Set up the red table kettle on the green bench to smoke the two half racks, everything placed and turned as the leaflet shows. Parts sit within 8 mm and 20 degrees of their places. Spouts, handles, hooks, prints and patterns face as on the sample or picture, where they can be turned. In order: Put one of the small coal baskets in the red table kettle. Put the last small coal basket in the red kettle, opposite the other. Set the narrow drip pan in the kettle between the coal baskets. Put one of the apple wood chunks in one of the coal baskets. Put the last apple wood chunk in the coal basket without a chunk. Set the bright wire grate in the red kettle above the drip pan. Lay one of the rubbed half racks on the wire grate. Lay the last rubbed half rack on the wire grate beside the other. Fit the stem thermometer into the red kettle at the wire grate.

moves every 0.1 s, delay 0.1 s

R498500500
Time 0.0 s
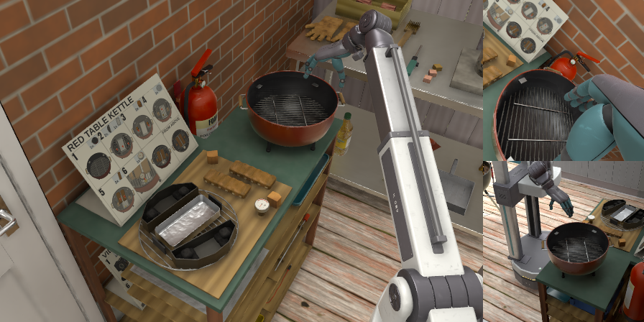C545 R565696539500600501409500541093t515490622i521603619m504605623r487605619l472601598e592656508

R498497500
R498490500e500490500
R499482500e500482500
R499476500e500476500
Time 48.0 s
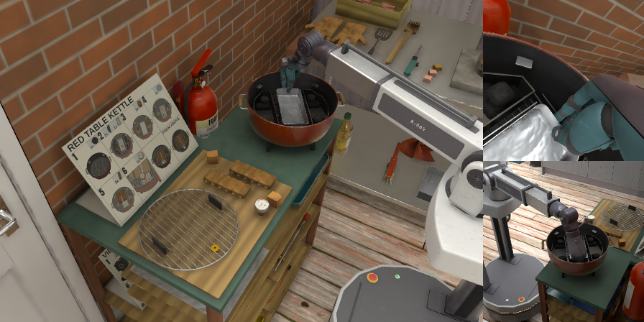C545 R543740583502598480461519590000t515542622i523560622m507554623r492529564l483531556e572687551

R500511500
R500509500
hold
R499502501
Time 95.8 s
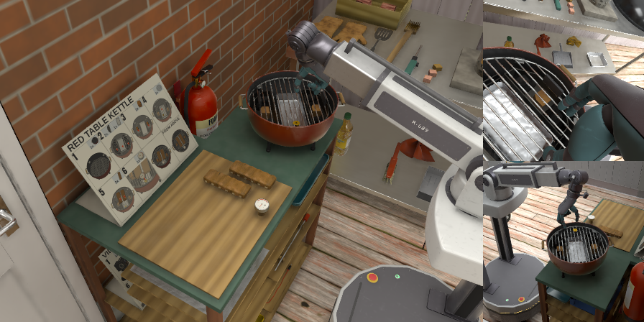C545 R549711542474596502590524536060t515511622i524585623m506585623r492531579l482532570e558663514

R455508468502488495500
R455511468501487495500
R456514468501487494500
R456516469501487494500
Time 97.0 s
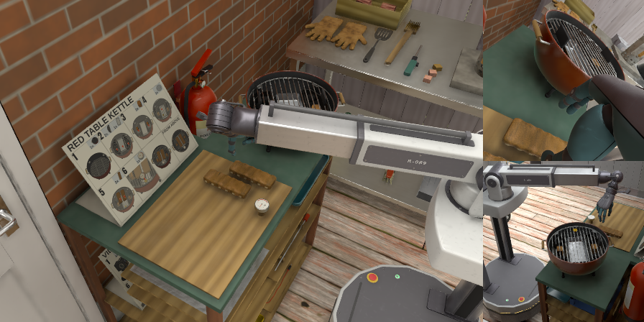C545 R498738501502600505558495581063t515509622i524586623m506586623r492531579l482532570e508691470

R475542482502490496500
R482542487501493498500
R490534493501496499500
R496524497
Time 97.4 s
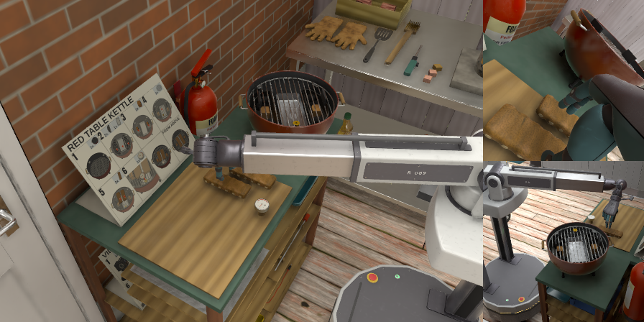C545 R490755495506599509548489587063t515509622i524586623m506586623r492531579l482532570e501707462

R499512500
hold
hold
hold
hold
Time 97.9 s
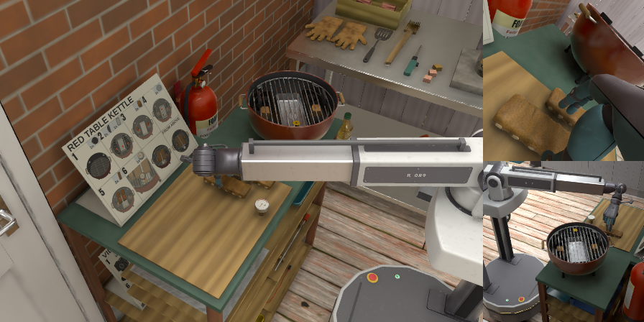C545 R489758494506599509548489587063t515509622i524586623m506586623r492531579l482532570e501709461

hold
R501499502
hold
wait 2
R500506502
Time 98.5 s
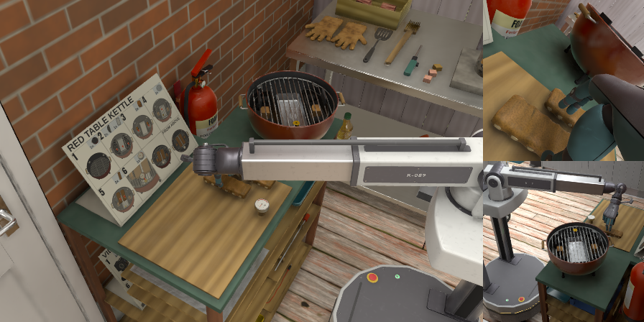C545 R489758495506599509548489587063t515509622i524586623m506586623r492531579l482532570e501709462

R501512502499500500500
R501515502
R500515501
R500513501
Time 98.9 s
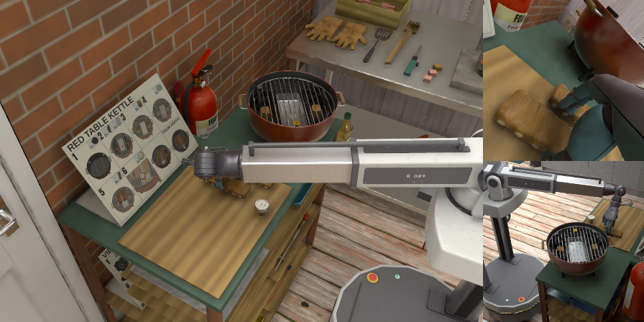C545 R490764495506599508548490587063t515509622i524586623m506586623r492531579l482532570e501714462

R500511501
hold
R500502501
hold
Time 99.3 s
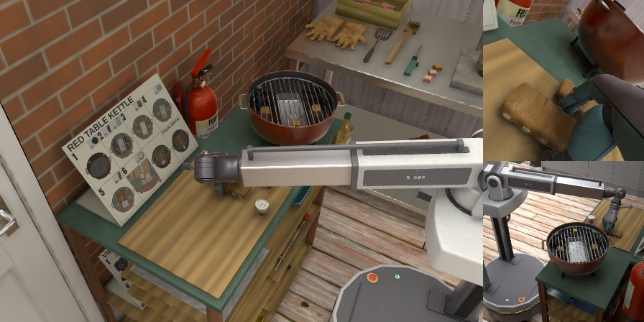C545 R490767495506599508548490587063t515509622i524586623m506586623r492531579l482532570e501717462

Rt500503500i500498500m500496500
Rt500504500i500497500m500495500
Rt500504500i500497500m500495500
Rt500503500i500497500m500495500
Ri500497500m500495500
